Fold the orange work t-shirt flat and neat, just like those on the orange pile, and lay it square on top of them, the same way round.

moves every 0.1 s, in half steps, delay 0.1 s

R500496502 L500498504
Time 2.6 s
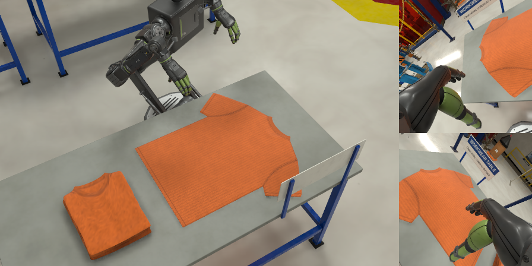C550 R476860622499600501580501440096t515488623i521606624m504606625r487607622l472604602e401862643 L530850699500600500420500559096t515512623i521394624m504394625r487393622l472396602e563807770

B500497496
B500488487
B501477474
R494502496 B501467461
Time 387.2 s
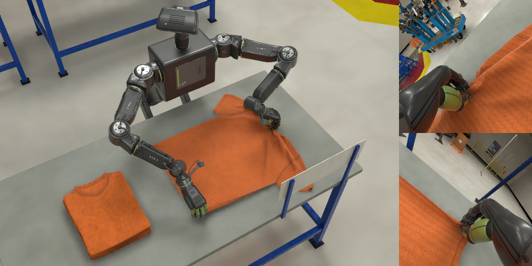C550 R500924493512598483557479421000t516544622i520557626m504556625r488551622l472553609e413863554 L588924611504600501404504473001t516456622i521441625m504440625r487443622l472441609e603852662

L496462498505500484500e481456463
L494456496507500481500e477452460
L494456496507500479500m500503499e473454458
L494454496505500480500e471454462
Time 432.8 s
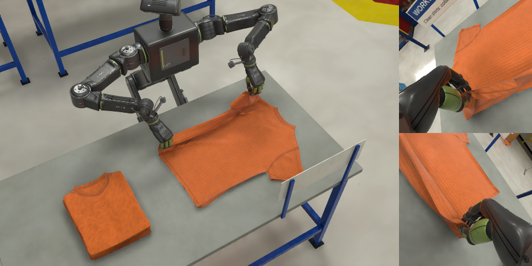C550 R457912579488599509580515442001t517543622i521560625m504558624r487556622l472557609e367853600 L562890641490599513439484578001t515458622i522442625m504442624r487447621l472445609e585837725

R511502483502504504500 L523510460502500502500
R511502483502504504500 L525514458504502502500
R509502483502504504500 L523516460504502504500
R509502483502506504500 L523518460
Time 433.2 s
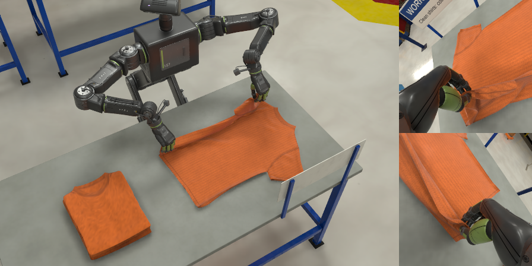C550 R459913574484598512577520440001t517543622i521560625m504558624r487556622l472557609e372853596 L568894631488598516441480578001t516458622i522442625m504442624r487447621l472445609e585837715

R509504485502506502500 L523518462502500502500e495496462
R509504485502504502500 L522522464502502502500
R507506487502504504500 L520524465502502502500
R507506489502504504500 L518526469502502502500
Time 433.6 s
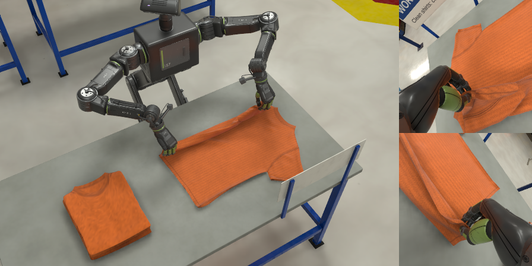C550 R461915571483597515575523437001t517543622i521560625m504558624r487556622l472557609e376853594 L573899623486597519442477578001t516458622i522442625m504442624r487447621l472445609e584838707

R507506489502504504500 L516526471502502502500
R507506489502504504500 L516530473502500504500
R505508492504504504500 L514532475502500504500
R503510492504506504500 L513530479504502502500
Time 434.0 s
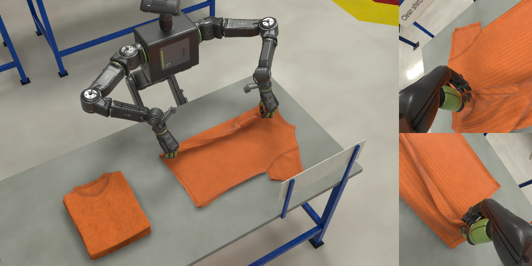C550 R462916569480597517572526436001t517543622i521560625m504558624r487556622l472557609e379853592 L577905617484596521443473578001t516458622i522442625m504442624r487447621l472445609e584840702

R504510494 L511528483
R504508496500504502500 L507528487502500502500
R502506498502504502500 L505526492502500502500
R500506498502502502500 L504520494
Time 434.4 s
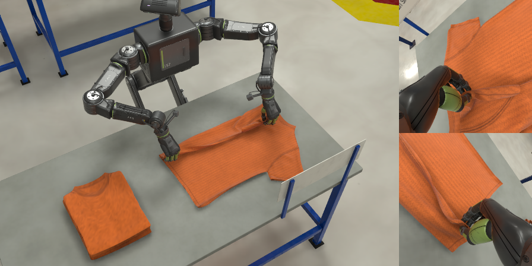C550 R463919567479596521569529434001t517543622i521560625m504558624r487556622l472557609e382854591 L579913613483595524444470577001t516458622i522442625m504442624r487447621l472445609e582844695

R500506498500502502500 L504516496500500502500
R500504500500502502500 L502512498
L500506500502500500500
R500500502 L500504500
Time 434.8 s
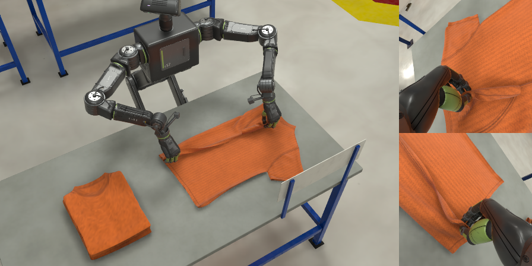C550 R464920567478595521568531433001t517543622i521560625m504558624r487556622l472557609e383855591 L580916612482595525444469577001t516458622i522442625m504442624r487447621l472445609e582845694

hold
hold
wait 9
L500500502
R498500502502502502500 L500504500
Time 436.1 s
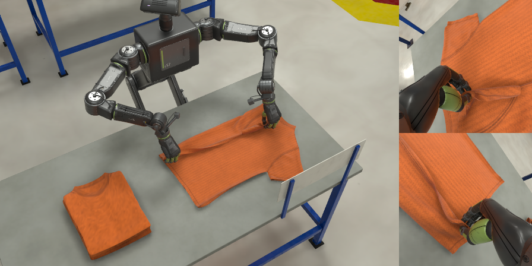C550 R464920567478595521568531433001t517543622i521560625m504558624r487556622l472557609e384855591 L580916612482595525444469577001t516458622i522442625m504442624r487447621l472445609e582846693

R498504502 L502510498500500502500
R498508504502504502500 L504514494502500502500
R498510504 L504516494
R498508504500504502500 L502518496502500502500
